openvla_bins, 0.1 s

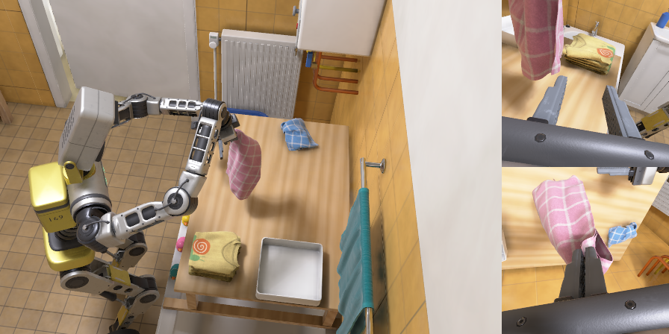R -62 -102 1689, 22 32 92, -33 -86 38, 3. L -141 -41 1936, 12 91 -39, -99 8 -11, 44. Base. Camera 2484, 4 -62 -78

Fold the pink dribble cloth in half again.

128 129 127 126 128 119 4 129 129 127 128 130 130 103 128 128 128
